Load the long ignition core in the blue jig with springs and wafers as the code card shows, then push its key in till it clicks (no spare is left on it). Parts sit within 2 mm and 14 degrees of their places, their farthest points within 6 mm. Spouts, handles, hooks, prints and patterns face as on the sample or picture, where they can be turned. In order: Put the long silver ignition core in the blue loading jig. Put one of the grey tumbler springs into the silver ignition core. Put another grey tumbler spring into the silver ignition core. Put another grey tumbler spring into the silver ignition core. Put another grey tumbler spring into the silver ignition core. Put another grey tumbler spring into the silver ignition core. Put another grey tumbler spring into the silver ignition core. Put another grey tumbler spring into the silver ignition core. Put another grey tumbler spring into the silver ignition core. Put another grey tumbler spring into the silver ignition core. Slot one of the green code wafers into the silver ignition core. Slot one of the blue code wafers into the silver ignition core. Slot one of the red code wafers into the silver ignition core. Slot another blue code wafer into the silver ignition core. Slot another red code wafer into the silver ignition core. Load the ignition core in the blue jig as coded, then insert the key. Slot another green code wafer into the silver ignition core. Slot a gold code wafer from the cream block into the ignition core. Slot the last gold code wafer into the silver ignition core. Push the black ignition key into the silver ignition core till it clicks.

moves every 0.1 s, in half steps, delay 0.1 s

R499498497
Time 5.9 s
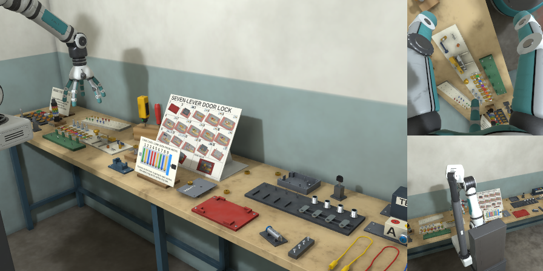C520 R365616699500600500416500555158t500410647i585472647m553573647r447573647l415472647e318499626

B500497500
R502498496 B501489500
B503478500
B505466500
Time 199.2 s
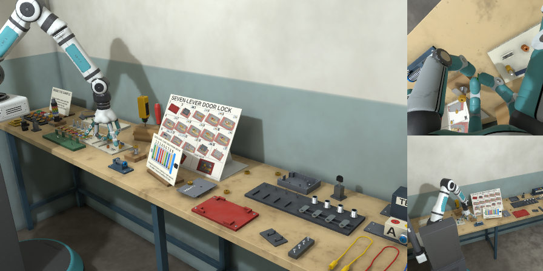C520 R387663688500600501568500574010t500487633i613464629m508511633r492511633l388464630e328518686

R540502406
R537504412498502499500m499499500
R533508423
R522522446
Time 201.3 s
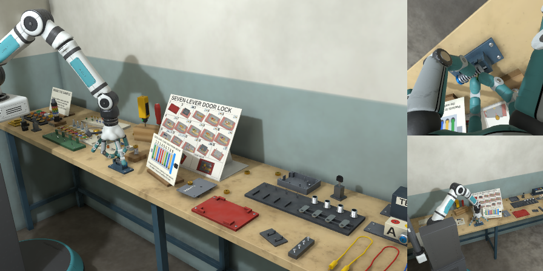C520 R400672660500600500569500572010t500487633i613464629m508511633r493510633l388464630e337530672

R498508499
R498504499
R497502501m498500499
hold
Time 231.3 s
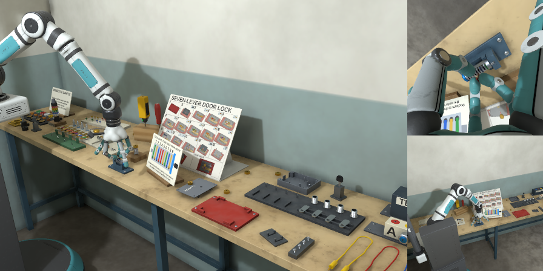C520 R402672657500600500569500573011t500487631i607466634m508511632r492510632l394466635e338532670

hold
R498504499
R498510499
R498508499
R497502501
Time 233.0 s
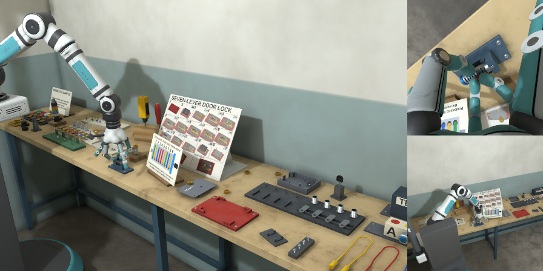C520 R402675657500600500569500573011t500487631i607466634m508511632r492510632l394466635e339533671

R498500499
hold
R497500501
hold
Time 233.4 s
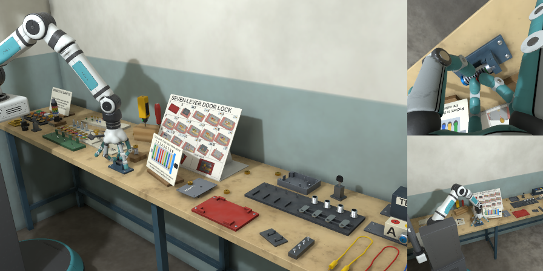C520 R402675657500600500569500573011t500487631i607466634m508511632r492510632l394466635e339533670

hold
hold
R498498499i503499498
R497496497t500498501i504498497m501501500r499502500l497499498
R500488496t500496501i504498496m502503501r498504500l494498495
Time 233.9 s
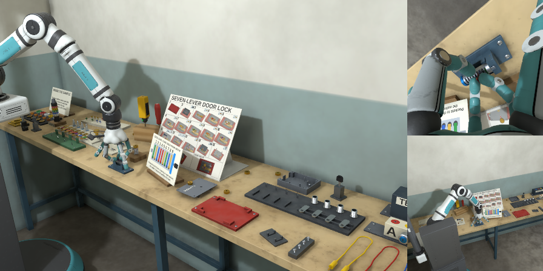C520 R402675657500600500569500573011t500487631i608465633m508511632r492510632l394466635e339533670

R506476496t500496501i504499496m502504501r497504501l494498495
R517472496i503499497
R525474493
R523480492t500499500i504499496
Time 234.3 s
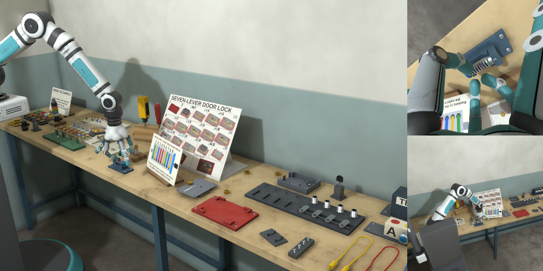C520 R404671656500600500569500573019t500482632i610464632m510514633r490514633l388464630e338532670

R518486492i503499497
hold
hold
R497498501
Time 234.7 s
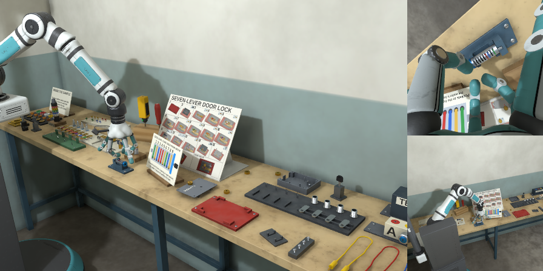C520 R408669655500600500569500573020t500482633i611464631m510515633r489514633l388464630e339533670

hold
R499496502
R495488507
R491478518
R483476536
R476482555
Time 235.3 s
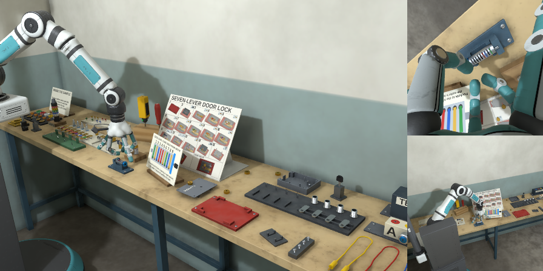C520 R407666656500600500569500573020t500482633i611464630m510515633r489514633l388464630e337531671

R468488575
R460490590500498500500
R457492597
R456494599
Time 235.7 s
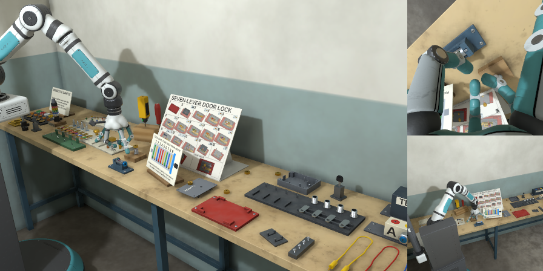C520 R401664672500600500568500573021t500482633i611464630m510515633r489514633l388464630e334525679

R455498601502498501500
R455498601
R457498601500498500500
R455498601500496500500
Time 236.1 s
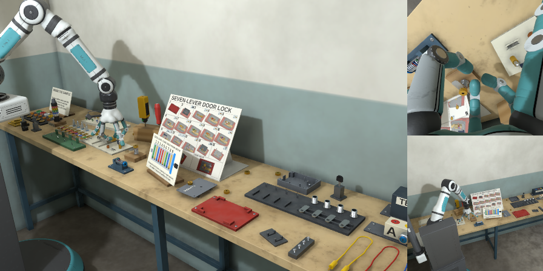C520 R392663694500600500567500574021t500482633i611464630m510515633r489514633l388464630e329520690

R455498601
R456498599502498501500
R456498599502498501500
R456498599502496501500
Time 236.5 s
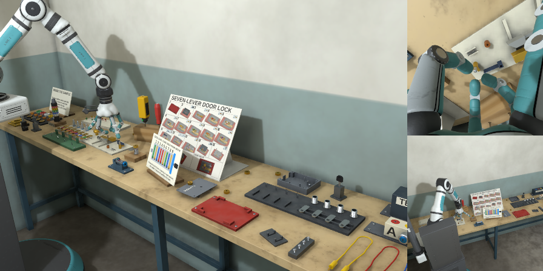C520 R383663716500600499566500575021t500482633i611464630m510515633r489514633l388464630e325518701

R456498599
R458498600
R458498600502498501500
R456498599502496501500
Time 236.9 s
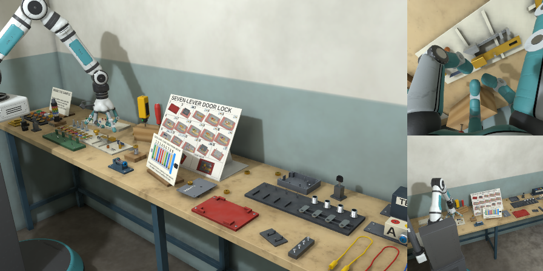C520 R374663738500600499565500576021t500482633i611464630m510515633r489514633l388464630e321517712

R456498599
R456500599500498500500
R458500600500496500500
R458498600
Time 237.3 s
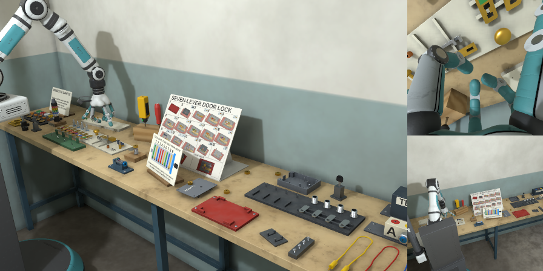C520 R364663760500600499563501578021t500482633i611464630m510515633r489514633l388464630e316519723

R457498597502498501500
R457500597502498501500
R458500600502498501500
R458502600502498501500
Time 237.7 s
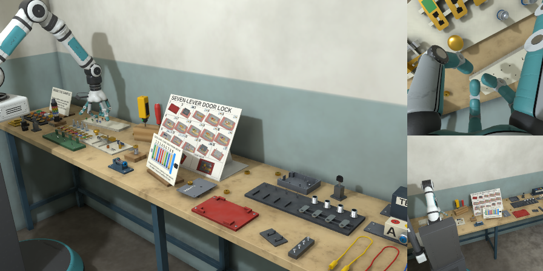C520 R356663779500600499562501579021t500482633i611464630m510515633r489514633l388464630e311522733

R460508594502498501500
R463514587
R468522574502498501500
R474528561
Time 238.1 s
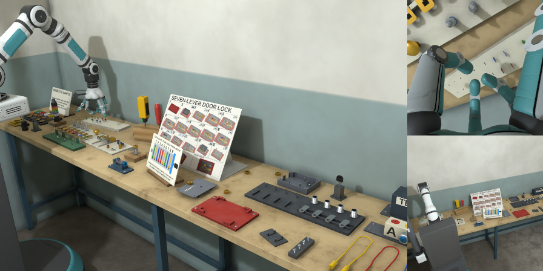C520 R346665802500600499561501580021t500482633i611464630m510515633r489514633l388464630e307529744

R481532542
R487534527
R495530513
R498524506
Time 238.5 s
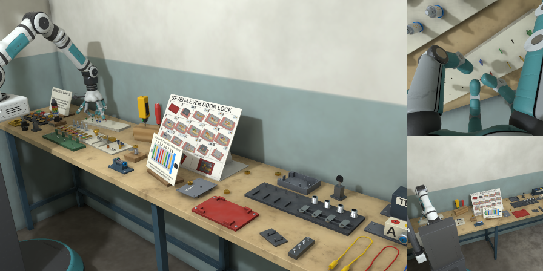C520 R342673813500600499560501580021t500482633i611464630m510515633r489514633l388464630e306537751

R499512502
hold
hold
hold
hold
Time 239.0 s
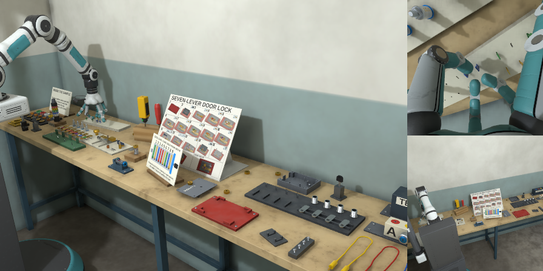C520 R342676814500600500560500580021t500482633i611464630m510515633r489514633l388464630e306540753

hold
R502498494
hold
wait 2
R497506497
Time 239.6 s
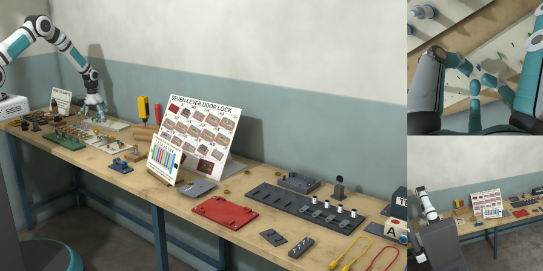C520 R342676814500600500560500580021t500482633i611464630m510515633r489514633l388464630e306540752

R493514495
R493520495
R495522496
R497518497
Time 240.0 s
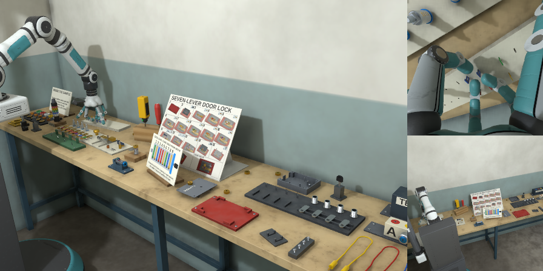C520 R341680813500600500560500580021t500482633i611464630m510515633r489514633l388464630e306541753

R499512497
R501506496
hold
hold
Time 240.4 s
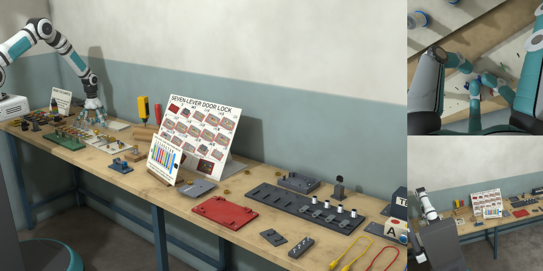C520 R340682813500600500560500580021t500482633i611464630m510515633r489514633l388464630e307543754

hold
Rt500503500i501499499m498497500r503497500
Rt500505500m497496500r503496500
Rt500503500m499498500r501499500
Rt500501499i500501500m499498499r501499499l502500501
Rt500501500i501500499m499498500r501499500l499500499
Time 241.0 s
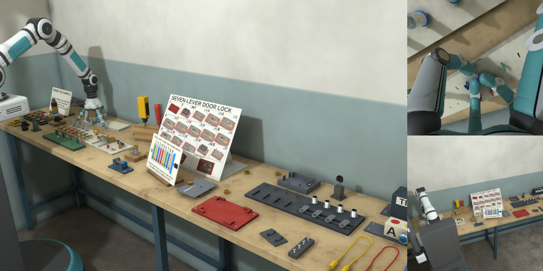C520 R340682813500600500560500580013t500485633i612463630m508512633r491512633l388464630e307543754

Rt500501499i500501500m499499499r501498499l500500501
Ri497501502r501499499l502501502
Rt500501500i496501504m499499499r501499499l505501504
R501494498t500501500i496501504l503501502
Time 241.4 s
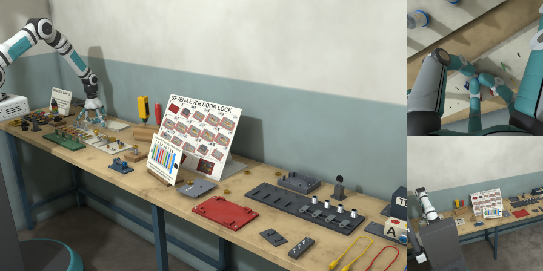C520 R340682813500600500560500580011t500486632i611464631m508511632r492511632l388464630e307543754

R501488498i496501503
R500478494i499500500
R502466490t500500501i505498495m500500501r500500501l491497492
R509452478
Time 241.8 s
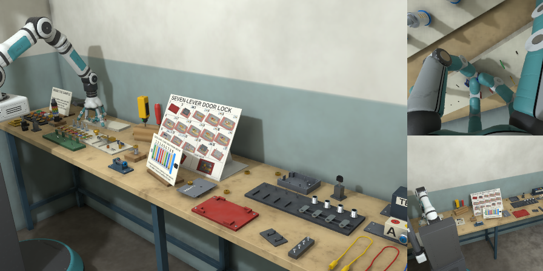C520 R340680813500600500560500580010t500487632i606465635m508510632r492510632l395466636e306542753

R516440461r501500501l493498494
R524438439r501500500
R533448418500502500500
R538464405
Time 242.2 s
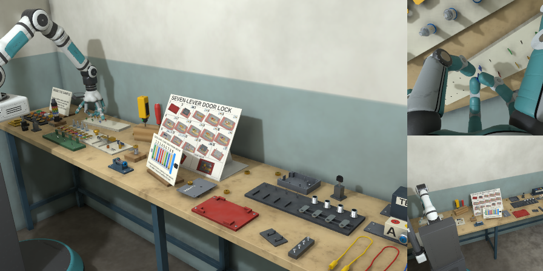C520 R344669805500600500560500580010t500487633i612463629m508511633r492511633l387464629e306531746

R542478400
R543488399498502499500r501500499
R541494398
R541498398500502500500m499500499
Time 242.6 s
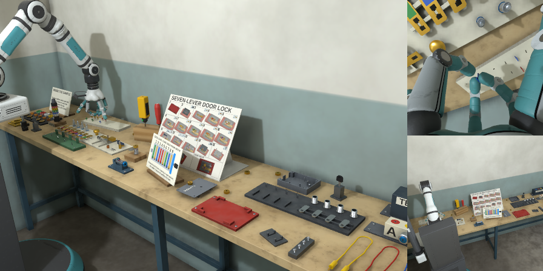C520 R352663784500600500561500579010t500487633i612463629m508511633r492511633l387464629e310522735

R541498398500504500500
R541498398
R540498400498502499500
R538500399498502499500
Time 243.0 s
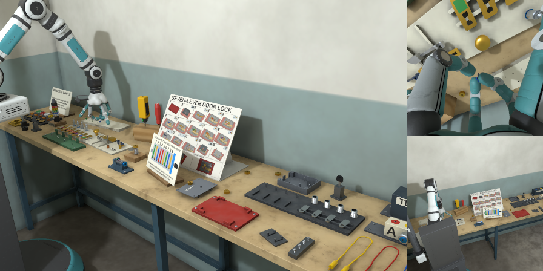C520 R361663763500600501563500578010t500487633i612463629m508511632r492511633l387464629e314518724

R541500398m499500500
R541498398500504500500
R541498398
R538498399498502499500
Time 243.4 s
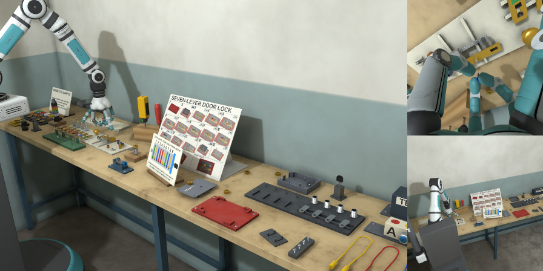C520 R370663741500600501564500577010t500487633i612463629m508511633r492511633l387464629e319517713

R540498400498502499500
R540498400498504499500
R541500398
R538500399498502499500
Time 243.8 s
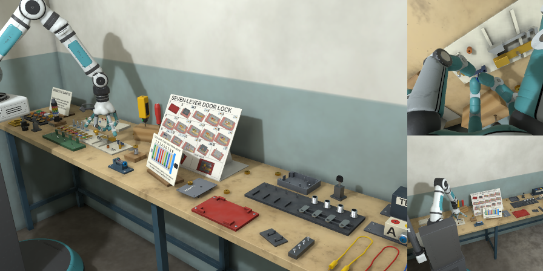C520 R379663719500600500566500575010t500487633i612463629m508511633r492511633l387464629e324517702

R538498399
R540496400500504500500
R540498400
R540498400498502499500
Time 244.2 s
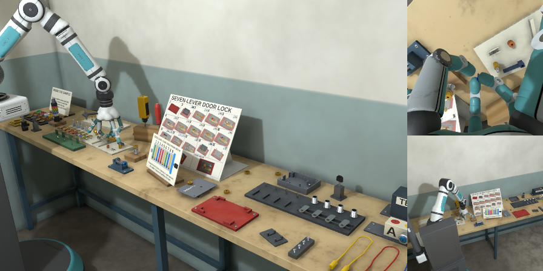C520 R388663697499600501567500574010t500487633i612463629m508511633r492511633l387464629e328519691

R538498399
R538500399499502497500
R538500399
R536502405498502499500m498500500
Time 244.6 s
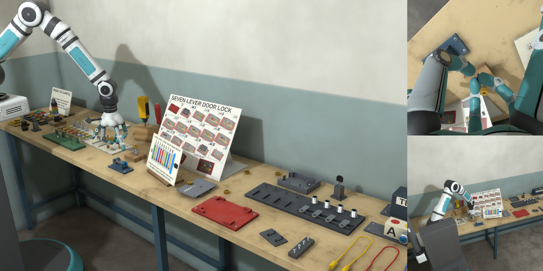C520 R397663675500600500568500573010t500487633i612463629m508511633r492511633l387464629e332523680

R535506413
R527516431498502499500m498500499
R516528455
R508534475m499500499
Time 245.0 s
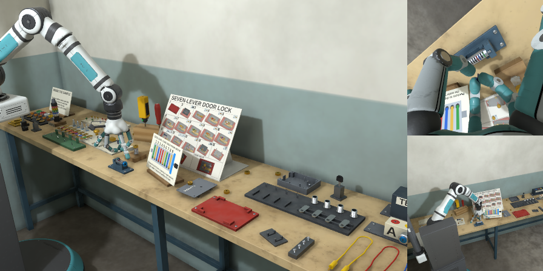C520 R405665656500600500569500573010t500487633i612463629m507511633r492511633l387464629e336529671

R504530491
R498520499
R497508501
hold
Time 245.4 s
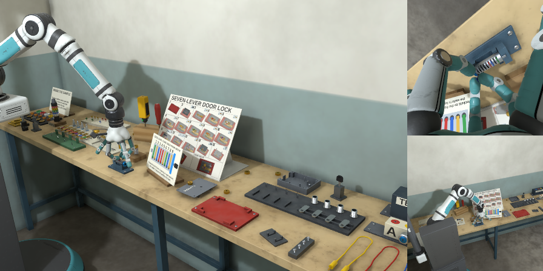C520 R406672653500600500569500572010t500487633i612463629m507511633r492511633l387464629e339534669

hold
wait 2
R497498503
Rr502500499
hold
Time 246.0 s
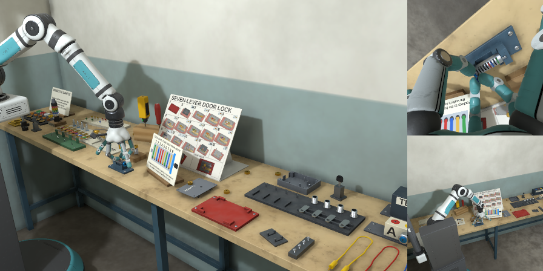C520 R406672653500600500569500572010t500487633i612463629m507511633r492511633l387464629e339534669

hold
R497504501
R497510501
R497508501
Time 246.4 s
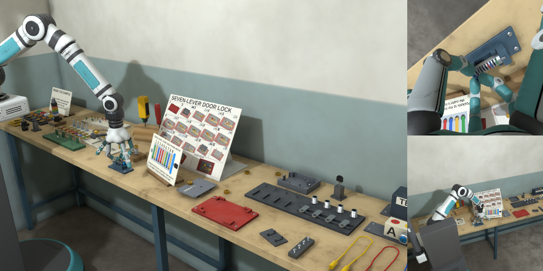C520 R406673653500600500569500572010t500487633i612463629m508511633r492511633l387464629e339534669

Rr502499500
R497500501
hold
R497500503m499499499
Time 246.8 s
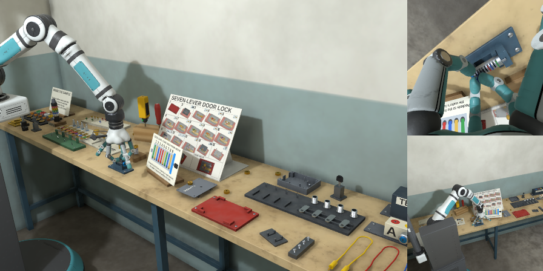C520 R406674653500600500569500572010t500487633i612463629m508511633r492510633l387464629e340535669

hold
R497500503r501500499
hold
R495500502m499500500r501501499
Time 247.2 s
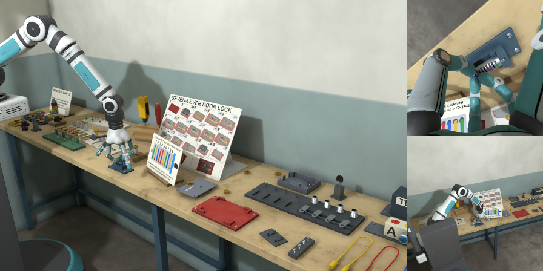C520 R406674654500600500569500572010t500487633i612463629m508510632r492510633l387464629e340535669

hold
R497498501
R500498500
R501500498
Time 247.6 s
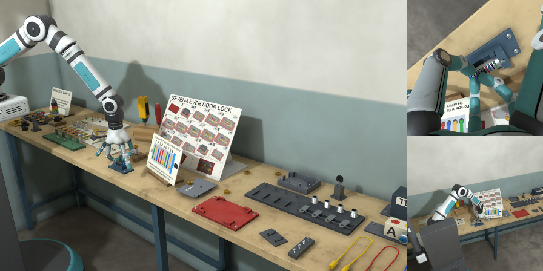C520 R405675654500600500569500572010t500487633i612463629m508511633r492511633l387464629e340535669

R501500496r502500499
R499500497r502500499
R497500501
R497500501
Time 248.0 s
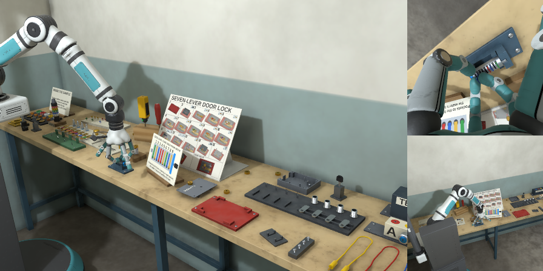C520 R406675654500600500569500572010t500487633i612463629m508511633r492511632l387464629e340536669

hold
hold
hold
hold
R496498499t500498500m500501500r501501500
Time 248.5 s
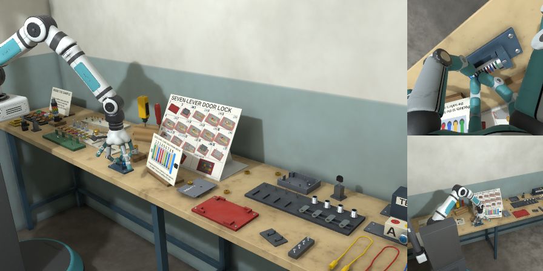C520 R406675654500600500569500572010t500487633i612463629m508511633r492511632l387464629e340536669

Rt500495500m502505500r498504500
R496488499t500495500r497505500
R500480500m502505500
R505474504m502501500r498501500
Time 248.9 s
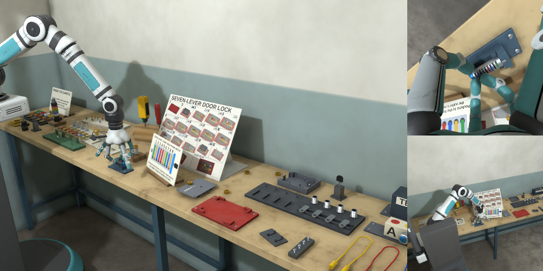C520 R405674653500600500569500572019t500482633i612463629m509514633r491514632l387464629e340535669

R509472506m501500500
R510476506
R507484505
R503492503
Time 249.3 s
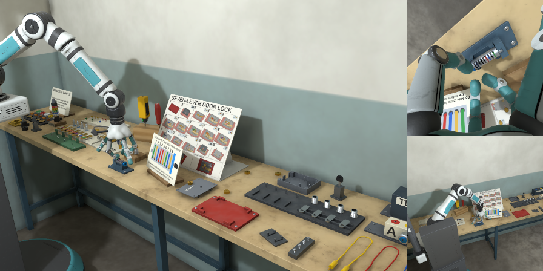C520 R407669654500600500569500572021t500482633i612463629m511515633r489515632l387464629e339533670

hold
hold
hold
R495488507
R491478518
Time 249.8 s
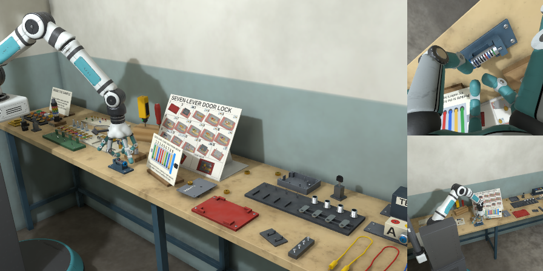C520 R408669655500600500569500572021t500482633i612463629m511515633r489515632l387464629e338533670

R486476535
R478480554
R473486573
R468490586
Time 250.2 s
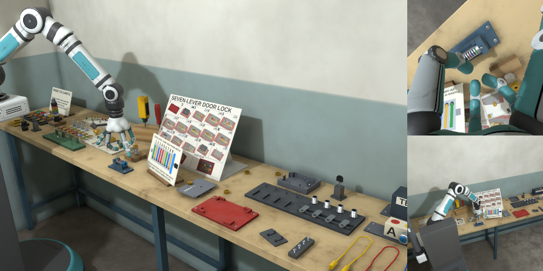C520 R405664664500600499569500572021t500482633i612463629m511515633r489515632l387464629e336528674

R464492595502498501500
R463494599
R463498599500498500500
R463498599500498500500
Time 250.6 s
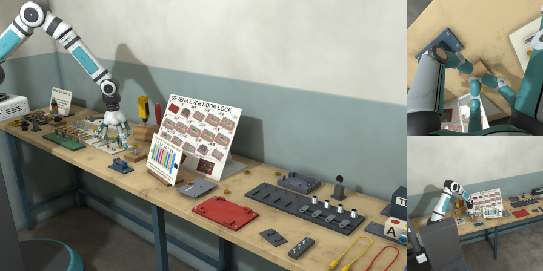C520 R397663685500600500568500573021t500482633i612463629m511515633r489515632l387464629e332523684

R461498598502498501500
R463498599502498501500
R463498599502496501500
R463498599
